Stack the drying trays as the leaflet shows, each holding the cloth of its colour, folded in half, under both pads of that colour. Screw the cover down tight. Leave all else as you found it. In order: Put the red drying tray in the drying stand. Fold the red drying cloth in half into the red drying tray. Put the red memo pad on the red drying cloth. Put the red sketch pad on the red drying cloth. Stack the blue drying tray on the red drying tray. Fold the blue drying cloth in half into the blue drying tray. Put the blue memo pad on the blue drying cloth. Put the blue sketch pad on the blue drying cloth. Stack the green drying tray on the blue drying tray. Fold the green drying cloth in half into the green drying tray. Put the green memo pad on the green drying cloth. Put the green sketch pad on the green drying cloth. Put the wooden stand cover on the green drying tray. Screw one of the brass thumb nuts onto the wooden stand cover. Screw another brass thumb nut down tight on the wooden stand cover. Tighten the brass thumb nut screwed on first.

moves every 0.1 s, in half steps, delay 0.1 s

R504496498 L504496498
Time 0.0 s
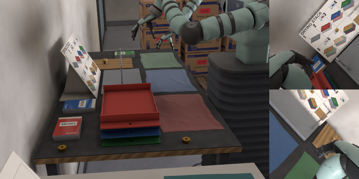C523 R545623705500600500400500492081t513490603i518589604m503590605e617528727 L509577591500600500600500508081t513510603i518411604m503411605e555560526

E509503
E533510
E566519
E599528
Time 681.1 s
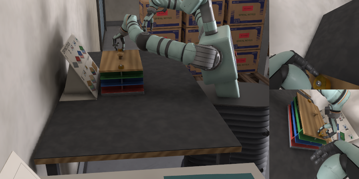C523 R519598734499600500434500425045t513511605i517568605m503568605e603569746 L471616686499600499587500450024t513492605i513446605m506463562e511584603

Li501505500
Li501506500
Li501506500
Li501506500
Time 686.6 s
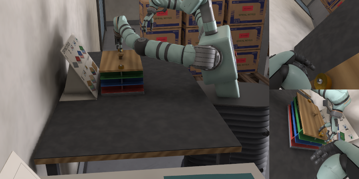C523 R519598734499600500434500425045t513511605i517568605m503568605e603569746 L471616686499600500535501406038t513495604i513427605m505464562e509590600

L503496493500462500500
L503496493500446500500
L506496494500440500500
L507496496501440502500
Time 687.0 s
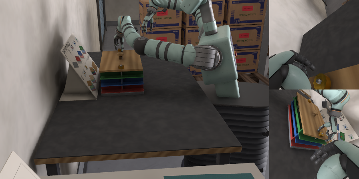C523 R519598734499600500434500425045t513511605i517568605m503568605e603569746 L472616686499600499566500425038t513495604i513427605m505464562e509588599

L505498497501440502500
L502496496502454499500
L502496496502478499500
L502498496500494500500
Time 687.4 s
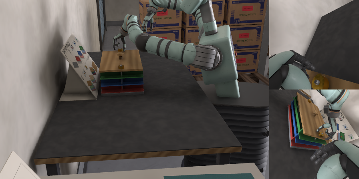C523 R519598734499600500434500425045t513511605i517568605m503568605e603569746 L472616686499600500586501450038t513495604i513427605m505464562e511585602

hold
hold
L502496496
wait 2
Lt500495500i500506500
hold
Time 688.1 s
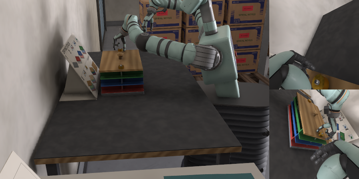C523 R519598734499600500434500425045t513511605i517568605m503568605e603569746 L472616686499600500587501450037t513495604i513427605m505464562e511585602

Li500506500
Lt500496500i500505500
Lt500496500i500505500
Lt500496500i500505500
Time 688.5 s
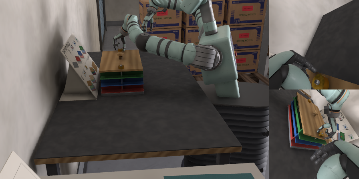C523 R519598734499600500434500425045t513511605i517568605m503568605e603569746 L472616686499600500587501450028t513489604i513435605m505464562e511585602

Lt500496500i500504500
Lt500496500i500504500
Lt500501500i500504500
L502498496i500504500
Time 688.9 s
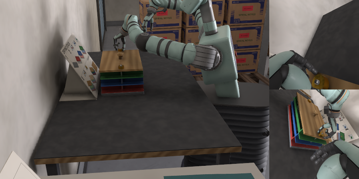C523 R519598734499600500434500425045t513511605i517568605m503568605e603569746 L472616686499600500587501450023t513487605i513439605m505464562e511585602

Lt500501500i500504500
Li500504500
Li500504500
Li500504500
L502500496i500504500
Li500505500
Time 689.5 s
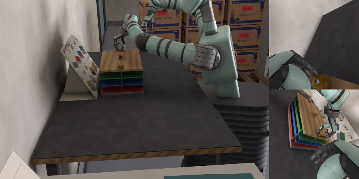C523 R519598734499600500434500425045t513511605i517568605m503568605e603569746 L472616686499600500587501450021t513488605i513445605m505464562e511585602

Li500505500
Li501506500
Li501507500
L502500496i501508499
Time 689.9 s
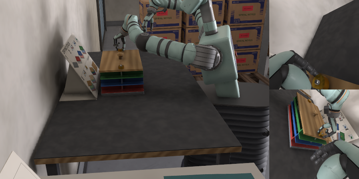C523 R519598734499600500434500425045t513511605i517568605m503568605e603569746 L472616686499600500587501450020t513488605i513448607m505464562e511585602

Lt500496500i501506498
Lt500490499i501511496m500500499
L502500496500500500500t500485498i502515494m500500497
Lt501484497i503516494
Lt501484497i503516494m500500497
Lm500500497
hold
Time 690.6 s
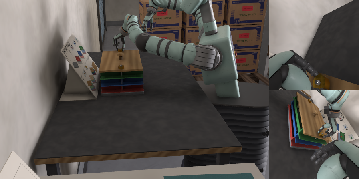C523 R519598734499600500434500425045t513511605i517568605m503568605e603569746 L472616685499600500587501450017t514486605i514450606m505463558e511585602

Lm500500497
L503500498
hold
Lm500500498
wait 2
L503500498500506500500m500499498
L503500498500514500500
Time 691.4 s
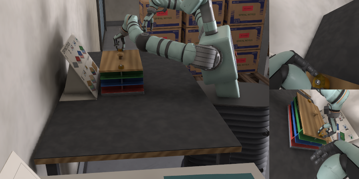C523 R519598734499600500434500425045t513511605i517568605m503568605e603569746 L472616686498600500586501450017t514486605i514450606m505463554e511586602

L503500498500518500500
L502500496500520500500
L502500496500522500500
L503500498500522500500t496484497
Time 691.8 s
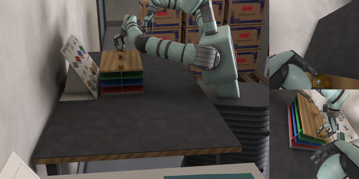C523 R519598734499600500434500425045t513511605i517568605m503568605e603569746 L472616685498600500579502439017t517486605i514450606m505462553e509587599

L503500498502522499500
L503500498501522497500
L503498498499522498500
L503500498500518500500t492485497i503517494
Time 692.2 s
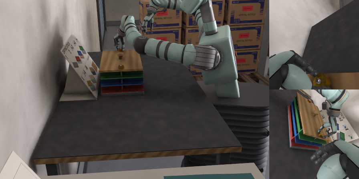C523 R519598734499600500434500425045t513511605i517568605m503568605e603569746 L472616686499600500569501427017t519486605i513450606m505462553e508588598

L502500496500514500500
L502500496500510500500t490484497
L502500496500508500500
L503500498500508500500
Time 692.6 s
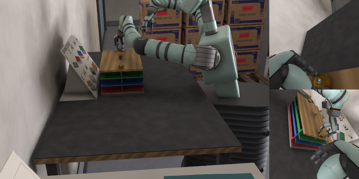C523 R519598734499600500434500425045t513511605i517568605m503568605e603569746 L471616685498600500562501422016t513485604i513450606m505462553e508589598

L504500500500508500500t499486497
L504500500500508500500
L503498498500508500500
L503500498500508500500
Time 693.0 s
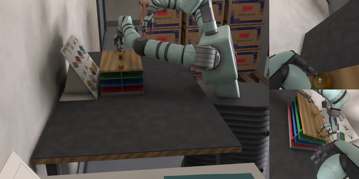C523 R519598734499600500434500425045t513511605i517568605m503568605e603569746 L471616685498600500558501419016t513485604i513451606m505462552e508590598

L503498498500498500500
hold
hold
hold
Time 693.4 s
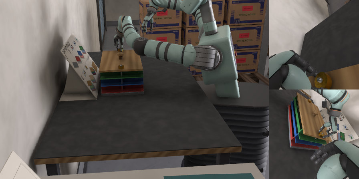C523 R519598734499600500434500425045t513511605i517568605m503568605e603569746 L471616685498600500559501419016t514485604i514451606m505462552e508590598

hold
L502496496500500500500t498493499i501508497
Lt500501500i500501500
Li500499500
Lt500501500i500498500
Lt500502500i500498500
Lt500503500i500498500
Lt500507500i500488499m500501504
Lt499511500i499481499
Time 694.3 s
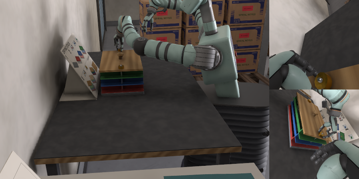C523 R519598734499600500434500425045t513511605i517568605m503568605e603569746 L471616685498600500559501419024t514490605i513445606m505463553e508589597

Lt499512500i499481499m500501506
Lt499507500m500500505
Lt499501500i500495500m500500505
Lt500497500
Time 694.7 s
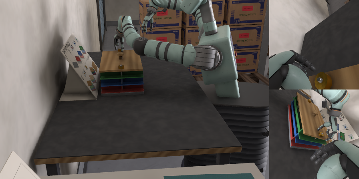C523 R519598734499600500434500425045t513511605i517568605m503568605e603569746 L471616685498600500559501419043t513500605i512427605m505463560e508589597

Lt500496500m500500502
Lt500496500
Lt500497500
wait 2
L503498498500492500500
L505498497500476500500
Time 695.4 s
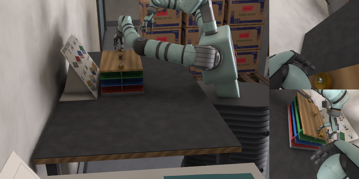C523 R519598734499600500434500425045t513511605i517568605m503568605e603569746 L471616685498600500560501420038t513495605i512426606m505463562e508589598

L505496497500466500500
L505496497501464502500
L506496498501464502500
L503496498500464500500
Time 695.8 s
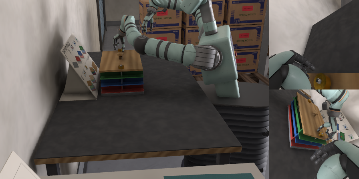C523 R519598734499600500434500425045t513511605i517568605m503568605e603569746 L472616685498600500578502437038t512495605i512426606m505463562e509587600

L503498498500472500500
L503498498500486500500
hold
hold
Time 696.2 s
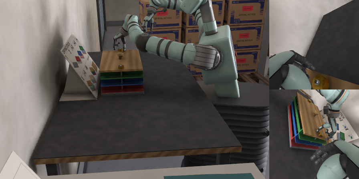C523 R519598734499600500434500425045t513511605i517568605m503568605e603569746 L472616686498600499587501451038t512495605i512426606m505463562e511586602

hold
L504496495
hold
hold
hold
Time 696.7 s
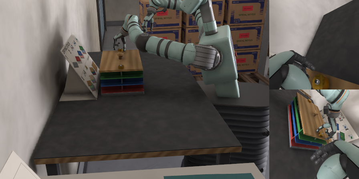C523 R519598734499600500434500425045t513511605i517568605m503568605e603569746 L472616685498600499587501451037t512494605i512427606m505463562e511586602

Lt500496500i500504500
hold
Li500504500
Lt500497500i500504500
Lt500497500i500504500
Lt500496500i500505500
Lt500496500i500505500
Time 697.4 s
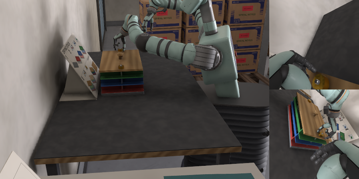C523 R519598734499600500434500425045t513511605i517568605m503568605e603569746 L472616685498600499587501451028t512489605i513434606m505463562e511586602

Lt500496500i500506500
Lt500496500i500506500
Lt500501500i500506500
Lt500501500i500506500
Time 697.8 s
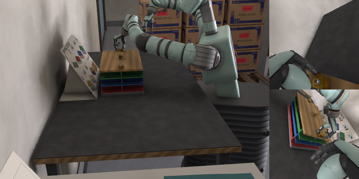C523 R519598734499600500434500425045t513511605i517568605m503568605e603569746 L472616685498600499587501451022t512487605i513441606m505463562e511586602

Li500506500
Li500506500
Li500507500
Li501507500
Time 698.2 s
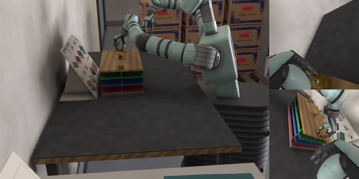C523 R519598734499600500434500425045t513511605i517568605m503568605e603569746 L472616685498600499587501451020t512488605i513448606m505463562e511586602

L502498496t500498500i500504500
L502500496t501487498i502512495m500500499
Lt502476494i504522489m500500497
Lt503469490i506529484
Li505528485m500500497
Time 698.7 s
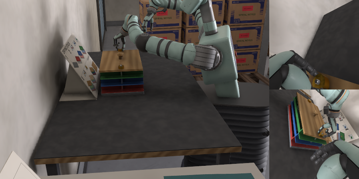C523 R519598734499600500434500425045t513511605i517568605m503568605e603569746 L472616685498600499587501451015t514485604i514450605m505463560e511586602

L503500498t502469491i505529485m500500497
hold
Lt502470490m500500497
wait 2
Lm500500498
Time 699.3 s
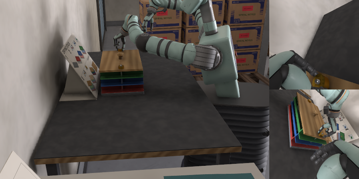C523 R519598734499600500434500425045t513511605i517568605m503568605e603569746 L472616685498600499587502451015t514484604i513450606m505463555e511586602

hold
hold
Lt502470490m500499498
hold
hold
L503498498
hold
L502500496
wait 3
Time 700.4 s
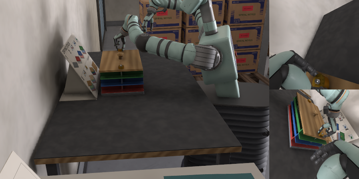C523 R519598734499600500434500425045t513511605i517568605m503568605e603569746 L472616685498600499587502451016t514484604i513450606m505462552e511586602

hold
L502500499500506500500
L502500499500514500500
L502500496500518500500
L502500496500520500500
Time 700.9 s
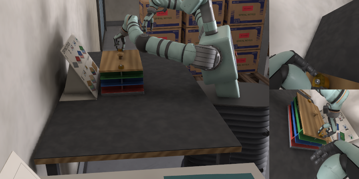C523 R519598734499600500434500425045t513511605i517568605m503568605e603569746 L472616685498600500584502445016t515484604i513450606m505462552e510587601

L502500496500522500500
L503500498500522500500
L503500498500518500500t497470490i506529484
L501500497500512500500
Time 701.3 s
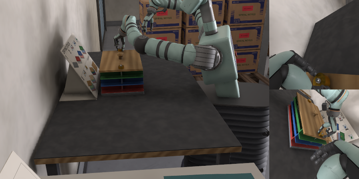C523 R519598734499600500434500425045t513511605i517568605m503568605e603569746 L472616685497600500575502433016t519484604i513450606m505462552e508588599

L501500497500510500500
L502500496500508500500t494470490i506529484
L502500496500508500500
L502500496500510500500
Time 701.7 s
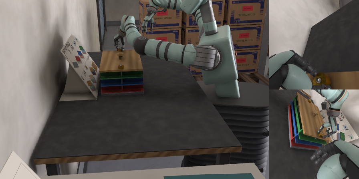C523 R519598734499600500434500425045t513511605i517568605m503568605e603569746 L472616685497600500571502429016t520484604i513450606m505462552e508589598

L502496496500500500500t492470490
hold
Lt490470490i506530484
hold
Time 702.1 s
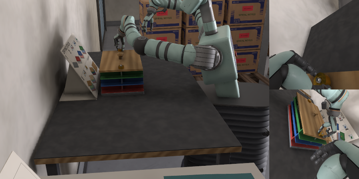C523 R519598734499600500434500425045t513511605i517568605m503568605e603569746 L472616685497600500571502429016t520484604i513450606m505462552e508589598

hold
Lt491474493i505526487
Lt495489498i502512496
Lt500501500i500499500
Lt500501500
Lt500501500i500499500
Lt499502500i500498500
Lt499504500i500496500m500500501
Lt495508500i500485499m500500502
Lt494511500i500482499m500501506
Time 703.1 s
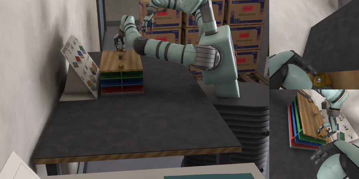C523 R519598734499600500434500425045t513511605i517568605m503568605e603569746 L472616685497600500570502429023t520489604i513445606m505462553e508589598

Lt495509500i500484499m500500505
Lt496504500m500500505
Lt498499500m500500504
Lt499497500m500501504
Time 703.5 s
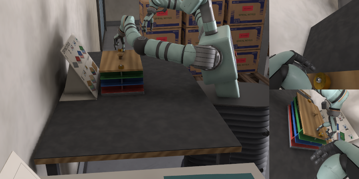C523 R519598734499600500434500425045t513511605i517568605m503568605e603569746 L472616685497600500570502429041t514498605i513427605m505463559e508589598

Lt499497500
hold
hold
Lt500496500i500506500
L504496495500496500500t500491500i500512500
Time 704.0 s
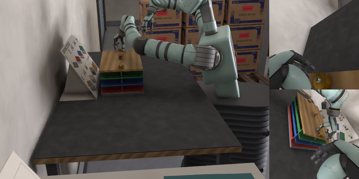C523 R519598734499600500434500425045t513511605i517568605m503568605e603569746 L472616685497600500570502429036t513494605i513428605m505464562e508589598

L507494496501494497500t500498500i500504500
L508494495501492497500i500501500
L508494495501490497500t500497500i500501500
L508494495501492497500t500496500
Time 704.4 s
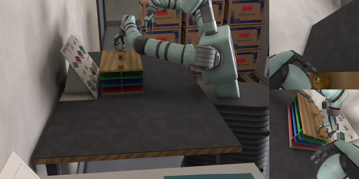C523 R519598734499600500434500425045t513511605i517568605m503568605e603569746 L473615685499600500574501433030t513491605i513434605m505464562e508588598

L507494496500494500500t500496500
Lt500495500i500505500
Lt500499500i500500501
Li500499500
hold
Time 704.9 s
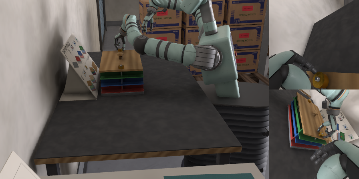C523 R519598734499600500434500425045t513511605i517568605m503568605e603569746 L473615685499600500576500435024t513486605i513436605m505464562e508588598

Lt500496500i500506500
Lt500490500i500512500
Lt500488500i500512500
Lt500493500i500503500
Lt501490497i502513496m500500499
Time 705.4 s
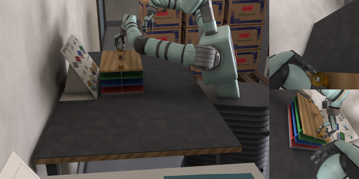C523 R519598734499600500434500425045t513511605i517568605m503568605e603569746 L473615685499600500576500435015t512480605i512442606m505464562e508588598

Lt502478492i504524490m500500497
Lt504470487i506532484
Li506530485m500500497
Lt504468486i506532485m500500497
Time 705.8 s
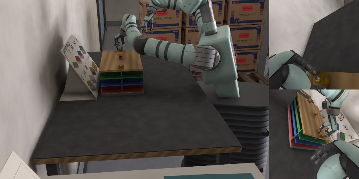C523 R519598734500600500434500425045t513511605i517568605m503568605e603569746 L473615684499600500576500435012t513478604i512445605m505463559e508588598

hold
Lm500500497
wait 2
Li506533484m500500498
hold
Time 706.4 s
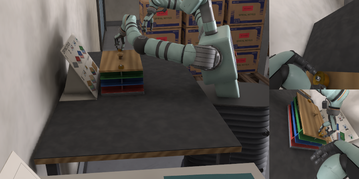C523 R519598734499600500434500425045t513511605i517568605m503568605e603569746 L473615684499600500576500435012t512478604i513444605m506463554e508588598

hold
L506496498502504499500m500499499
L506496498502508499500
L504496500500508500500
L506496498500508500500
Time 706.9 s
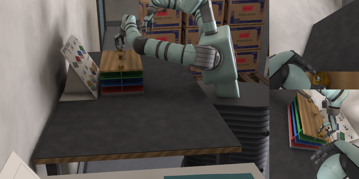C523 R519598734499600500434500425045t513511605i517568605m503568605e603569746 L473615684499600500574501432012t513478604i512444605m506462553e508588598

L506496498500508500500
L504496500500508500500
L506496498500510500500
L506496498500510500500
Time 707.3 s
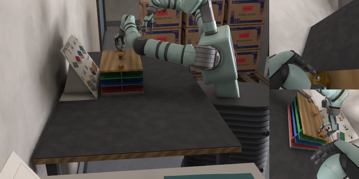C523 R519598734499600500434500425045t513511605i517568605m503568605e603569746 L473615684499600500569501428012t514478604i512444605m506462553e508589597

L504496500502508499500
L506496498502508499500
L506496498500510500500
L506496501500510500500
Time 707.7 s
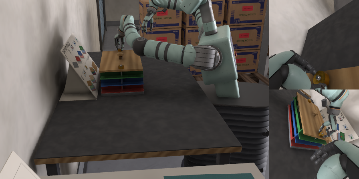C523 R519598734499600500434500425045t513511605i517568605m503568605e603569746 L473615684499600500565501424012t516478604i512444605m506462553e507589596

L507496500500510500500t500470487m500500499
L507496500500508500500
L507496500499506498500
L507496500501506497500
